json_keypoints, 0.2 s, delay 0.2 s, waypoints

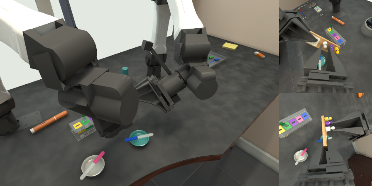R 300 -8 141, -22 54 -81, 23 84 50, 8. L 281 42 140, -24 -83 -50, -81 46 -37, 21. Camera 623 -146 447, -66 43 -61, 54 84 0
{"right": {"points": [326.6, -72.7, 238.0, 297.0, -19.4, 133.7, 303.4, 4.1, 147.7]}, "left": {"points": [309.7, 141.4, 200.6, 264.2, 51.3, 132.5, 296.9, 32.5, 147.7]}}

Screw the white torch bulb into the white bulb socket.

{"right": {"points": [325.9, -73.1, 238.0, 297.5, -15.8, 136.0, 302.0, 0.8, 146.1]}, "left": {"points": [310.8, 143.3, 199.9, 264.2, 46.1, 143.8, 301.5, 40.5, 135.7]}}
